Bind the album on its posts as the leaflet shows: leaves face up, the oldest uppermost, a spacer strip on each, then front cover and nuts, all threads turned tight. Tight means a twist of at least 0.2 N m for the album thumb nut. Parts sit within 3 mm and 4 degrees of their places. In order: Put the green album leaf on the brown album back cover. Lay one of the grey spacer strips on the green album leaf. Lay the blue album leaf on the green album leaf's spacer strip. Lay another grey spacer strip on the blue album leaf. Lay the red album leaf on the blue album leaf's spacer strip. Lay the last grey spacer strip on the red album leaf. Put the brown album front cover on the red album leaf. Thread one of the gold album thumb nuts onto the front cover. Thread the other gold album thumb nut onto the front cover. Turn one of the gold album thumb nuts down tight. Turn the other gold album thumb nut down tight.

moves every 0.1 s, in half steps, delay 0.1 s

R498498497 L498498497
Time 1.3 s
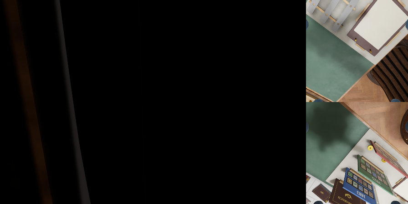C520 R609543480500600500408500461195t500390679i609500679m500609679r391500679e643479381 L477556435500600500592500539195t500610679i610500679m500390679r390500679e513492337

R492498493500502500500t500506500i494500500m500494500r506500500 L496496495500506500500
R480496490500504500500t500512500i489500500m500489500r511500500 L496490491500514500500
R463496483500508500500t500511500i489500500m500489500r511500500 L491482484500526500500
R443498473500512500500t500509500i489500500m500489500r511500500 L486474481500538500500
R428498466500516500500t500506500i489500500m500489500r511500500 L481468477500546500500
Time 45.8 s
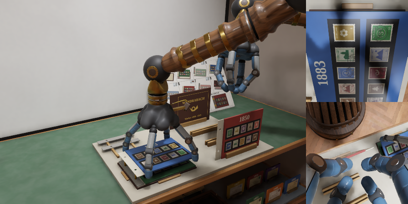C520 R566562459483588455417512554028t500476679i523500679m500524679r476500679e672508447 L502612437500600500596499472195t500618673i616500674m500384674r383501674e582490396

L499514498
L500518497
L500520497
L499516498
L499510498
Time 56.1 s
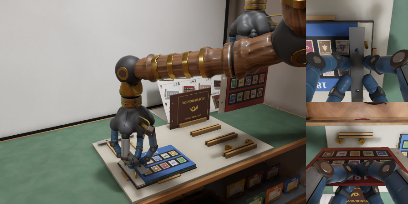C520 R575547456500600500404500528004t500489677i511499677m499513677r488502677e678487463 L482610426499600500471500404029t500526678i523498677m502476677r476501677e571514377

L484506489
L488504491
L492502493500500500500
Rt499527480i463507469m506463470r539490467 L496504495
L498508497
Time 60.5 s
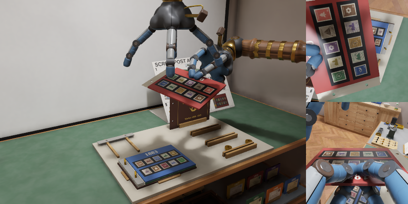C520 R530552450431516429451561562004t500489677i511499677m499512677r488501677e652527429 L513540440500600500490500401195t500635661i635500664m500365664r365500663e601482385

R470504490472520506500t497527480
R472504493475518506500t497527480i463512469
R481504494481514504500t497527480
R486502495487508502500t497527480r539483466
R492500496494504502500t497527480
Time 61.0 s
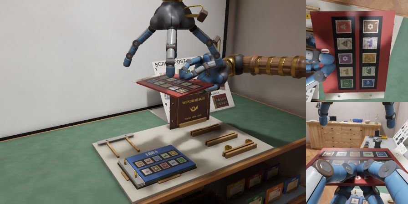C520 R524553450423500437455571555004t500489677i511499677m499512677r488501677e647532419 L513540439500600500490500401195t500635661i635500664m500365664r365500663e601482385

Rt497527480
Rt497527480m511464471
Rt497527480
Rt497527480 L499500496
R499498496t497527480 L500508497
Rt497527480 L499518498
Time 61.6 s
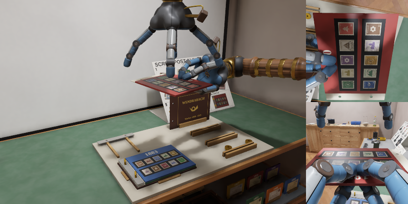C520 R523553450422500437455570555004t500489677i511499677m499512677r488501677e647532418 L513541440500600500490500401195t500635661i635500664m500365664r365500663e601483385

Rt497527479i463513468r539482465 L500532500
Rt497527479 L501542502
Rt497527479 L500542500503502500500
Rt497528479 L499534498t500496503i497500501m500503501r503500501
Rt497528480 L499522498t500491508i491500505m500509505r509500505
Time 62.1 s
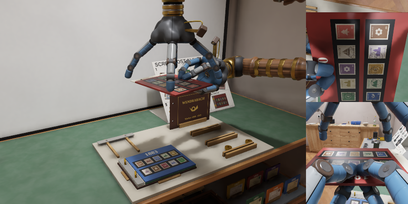C520 R523553450422500437455570555004t500488677i511499677m499512677r488501677e647532418 L513551440500600500489500401195t500634661i634500664m500366664r366500664e600487382

Rt497528480m512464471 L499512498t500487511i488500508m500512508r512500508e498498504
Rt497527479 Lt500489509i488500508m500512508r512500508
Rt497528479 L500500497t500489507i489500507m500512508r511500507
Rt497528479r539482465 Lt500490506i487500508m500513508r513500508
Rt497528479 Lt500494503i495500503m500505503r505500503
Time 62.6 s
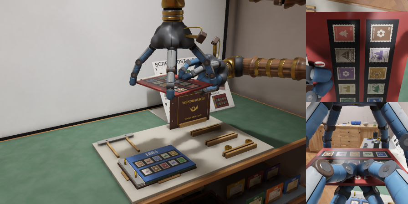C520 R523553450422500437455570555004t500488677i511499677m499512677r488501677e647532418 L513553440500600501489501401195t500618674i618500674m500382674r381500674e600487382

Rt497528479 Lt500502498i499500500r501500500
Rt497528479i463514468r539481465 Lt500499499i494501502m499507502r506499502
Rt497528479 Lt500495501i488501504m499513504r512499504
Rt497528479 Lt500491503i486501505m499513504r514499505
Rt498521485i469507476m506471478r533487473 Li488501504
R500498497t499508496i489504494m504490495r512496494
Rt500499500i501500500m500501500r499500500 Li489502504
R500498497t500499500 Lr512497505
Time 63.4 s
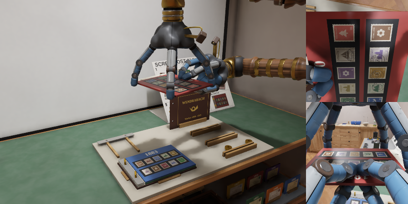C520 R524553450422500437455570555009t500486678i513498678m498515677r485502678e647532418 L513553440500600501489501401195t500617673i616499675m501385675r383502674e600487382

Rt500499499i502501499m501501499r499499499 Lm498510504
Rt500498499i502501499m501502499r499499499
R502498499t500494500i507501500m502506500r495498500
R512498506t500491501i511501501m502510501r491498501 Li489503504
R526498518t500492501m502510502r490498501e513492515
R546498536i505501502m501505502r494499501e522486523
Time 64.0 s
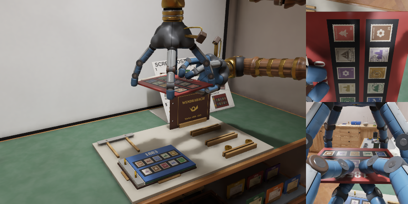C520 R526553452422500437455570555026t500478678i522500678m500523678r478500678e648532419 L513553440500600501489501401195t500617673i616499675m501385675r383501675e600487382

R564498550m500501501r498500501e528482531 L500500497500498500500
R570500558502498499500e527478540 L500510497500490500500t500492503i489504504m497511504
R566500559506496498500e524472552 L498524497500480500500
R545500551515490497500t500500501 L496544498500466500500
R523502545524484495500 L494562499500452500500
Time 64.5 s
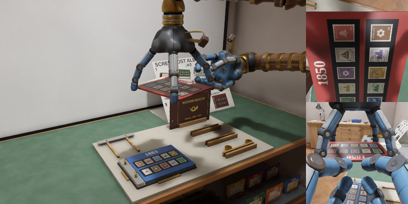C520 R543553467424505435454568558029t500476678i523500679m500524679r476500679e655525430 L513559441500600500504500400195t500617673i616500675m501385675r383501675e600486383

R504504542531480495500 L493572498500444500500
R494504539537476493500 L495574496500442500500i489505504m496510504r511497504
R492502536538476492500 L496574498501442502500e492490516
R493502538538476492500 L497574500501440502500
R492502536538476492500 L499574498501440502500
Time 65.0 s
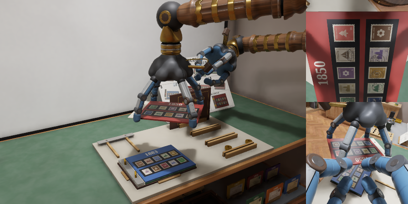C520 R543556479441532426444551566029t500476679i523500679m500524679r476500679e651511452 L512580441500600500557500418195t500617673i616500675m501385675r383501675e598485387

R492504536538476492500 L496574498501442502500
R493504535538476492500 L494574499501442502500
R493502535540476493500e478448554 L496574498500442500500
R492502533538476494500e478450548 L498570497500448500500t500491504i490506504
R492504533537478493500e475452541 L498564497501458502500
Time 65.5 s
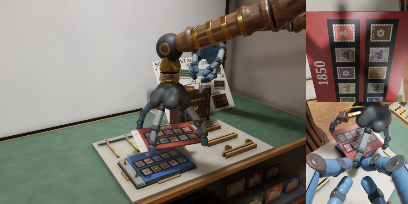C520 R542558489461561431431531566029t500476679i523500679m500524679r476500679e645497467 L511601441500600499592500460195t500617673i616500675m501385675r383501675e591486392

R492504533538478492500 L498550497501474502500
R492504533538476492500 L498536497501488502500
R491504532537478493500 L498522497
R493504528535480494500 L500514497
R495502521526484495500 L500506497
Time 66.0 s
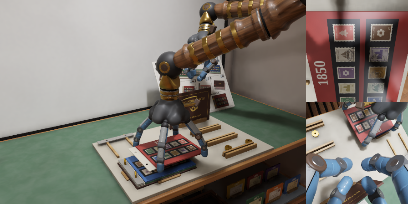C520 R541561500479584449420515558029t500476679i523500679m500524679r476500679e640487475 L511611441499600499596501472195t500617674i616500675m501385675r383501675e588489393

R498500514518490497500 L500502497t500490503i489506504m496509503
R498498504509494498500
hold
hold
hold
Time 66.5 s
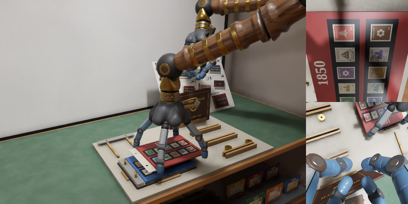C520 R541561502483588455417512554029t500476679i523500679m500524679r476500679e639485476 L511611441499600499596501472195t500617674i616500675m501385675r383501675e588489392

L494500495
L487500492
L478498487e483502515
L470498483500500497500
L470498483
L475498483
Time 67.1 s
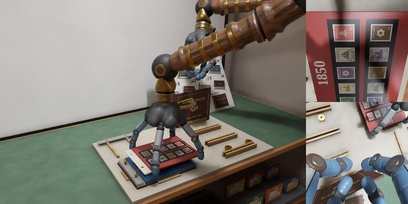C520 R541561502483588455417512554029t500476679i523500679m500524679r476500679e639486476 L505611439500600499596500472195t500617674i616500675m501385675r383501675e584490394

L483500487500498500500
L490500493
L495502496
L498506497
L500508497
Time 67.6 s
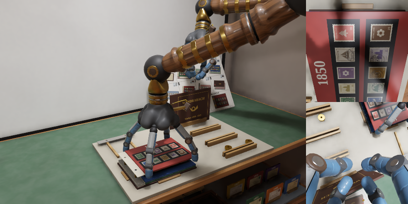C520 R541561502483588455417512554029t500476679i523500679m500524679r476500679e639486476 L502612437500600499596500473195t500617674i616500675m501385675r383501675e583491395

L500510497
L500516497
L500518497t500491504m495509503r511496504
L500514497
L499508498
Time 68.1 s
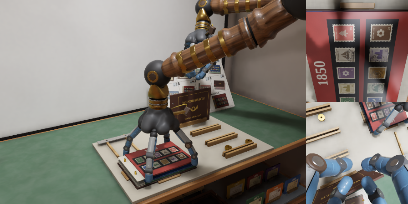C520 R541561502483588455417512554029t500476679i523500679m500524679r476500679e639486476 L502617437500600499596500473195t500617674i616500675m501384675r383501675e581493394

L499504498
hold
hold
L500500497t500493503i492504503m496507503r508498503
R499498498502500499500 Lt500498501i497501501m499502501r503499501
R498500501504498499500 Lt500501500i501500500m500499500r499500500
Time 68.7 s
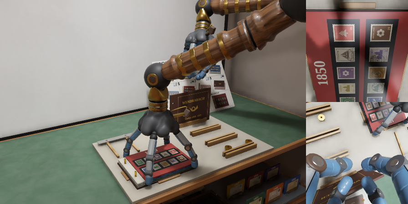C520 R541561502483588455417512554029t500476679i523500679m500524679r476500679e639485476 L502617437500600499596500473195t500617674i617500674m501384675r383501674e581494394

R498500504509494498500 Lt500501499i501500499m500499499r499500499
R497502512518490497500 L499490498t500502498i502501498m500498498r498500498
R494502519524486495500 L499478498t500502498i502501498m499498498r498500498
R494504522528482494500e485472516 L499458498t500506495i507501495m499493495r494499495
R495504524531480495500 L496442501t500500501i504500499m499499501r500499501
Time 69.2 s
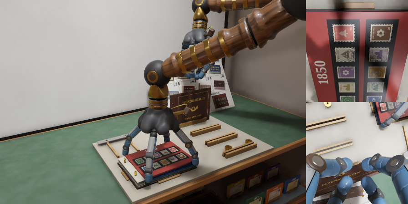C520 R540563507490595469412506546029t500476679i523500679m500524679r476500679e637481478 L502613437500600499596500472195t500621671i620500672m501381672r380501672e583492394

R496504525531482495500 L487446509t500499501i503500499m499507505r507499505
R495504524528482494500 L479458518t500499502i502500500m499510507r509499507
R495504524528482494500 L467478529i501500499m500513506r512500506
R494504519526484495500 L461494538m500512503r512500504e453496534
R496502515520488497500 L457500539m500512501r513500502
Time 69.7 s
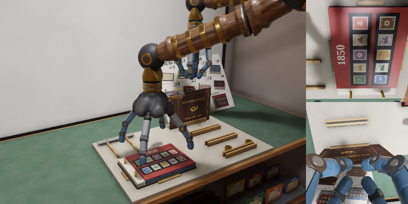C520 R539565515499600494405500531029t500476679i523500679m500524679r476500679e636477481 L496604444500600499596500472195t500622672i624500670m500392679r390500678e579488400

R496500508513492498500 L458498541m500511501r511500501
L458498541m500512500r512500500
R500498497 L457498539m500512500r511500500
R500498497502500499500 L457500539503500500500m500511500r511500500
R500498497 L458500541m500512500r511500500e442498526
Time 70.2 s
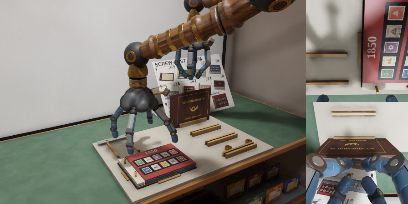C520 R539565517500600501404500528029t500476679i523500679m500524679r476500679e636476481 L483604457500600498596499472190t500622672i624500670m500412679r410500679e565489407

L458500541m500512500r511500500e439494525
L458498541m500512500r511500500
L457498539m500512500r511500500
L460498540m500512500r512500500
L460498540503500500500m500512500r512500500
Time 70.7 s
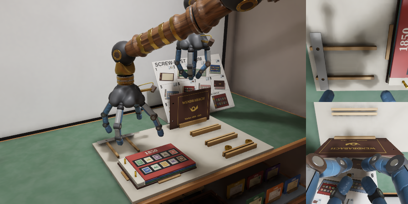C520 R539565517500600501404500528029t500476679i523500679m500524679r476500679e636476481 L473604468500600498596499472174t500622672i624500670m500428679r425500679e549488413

L458498541m500512500r512500500
L458500541m500512500r512500500
L458500538m500512500r512500500e422492513
L465500531m500512500r512500500e433492510
L477500522m500512500r512500500e446496505
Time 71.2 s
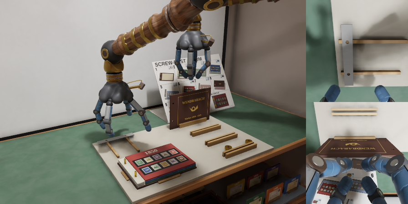C520 R539565517500600500404500528029t500476679i523500679m500524679r476500679e636476481 L462605479500600499596499473157t500622672i624500670m500445679r443500679e531486417

L488502511503500500500m500512500r513500500
L495504504m500512500r513500500
L498506497m500512500r513500500
L499506496t500485506i495500503m500503499r503500499
L500504497t500469508i488500506m500506497r506500497
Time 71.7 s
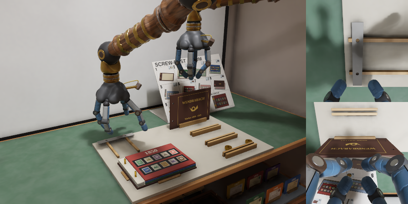C520 R539565517500600500404500528029t500476679i523500679m500524679r476500679e636476481 L460607481500600500596500473138t500619673i624500670m500461679r460500679e527487416

L500502497t500474506i495500504m500503500r504500500
Lt500480502i493500505r503500501
Lt500486500i491500505r502500502
Lt500484499i488500504r501500500
Lt500483500i488500503
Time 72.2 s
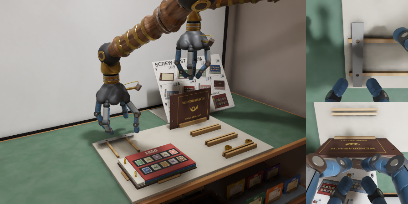C520 R539565517500600500404500528029t500476679i523500679m500524679r476500679e636476481 L460607481500600500596500473099t500583679i610500678m500464679r463500679e527487416

Lt500485500i490500501
Lt500488500i488500500
Lt500488500i489500500
Lt500488500i489500500
Lt500488500i489500500
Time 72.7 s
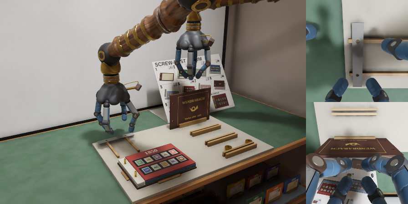C520 R539565517500600500404500528029t500476679i523500679m500524679r476500679e636476481 L460607481500600500596500473075t500560679i591500679m500464679r464500679e527487416

Lt500487500i488500500
Lt500487500i489500500
Lt500487500i488500500
Lt500487500i488500500
Lt500494500i488500500
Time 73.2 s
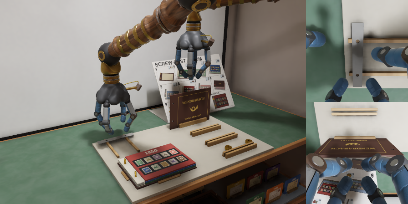C520 R539565517500600500404500528029t500476679i523500679m500524679r476500679e636476481 L460607481500600500596500473057t500542679i575500679m500464679r464500679e527487416

Lt500494500i488500500
Li488500500
Li488500500
Li488500500
Li488500500
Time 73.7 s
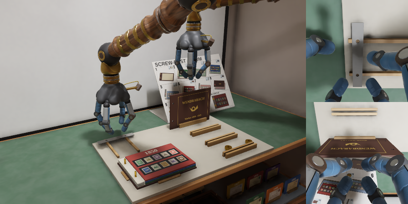C520 R539565517500600500404500528029t500476679i523500679m500524679r476500679e636476481 L460607481500600500596500473051t500536679i558500679m500464679r464500679e527487416

Li488500500
Li487500500
R499506496 L500504497i487500500
R499518496 L502512496t500499499i499500499m500501499r501500499
R499536496 L501520494t500500499i496500500m500500499r501500500
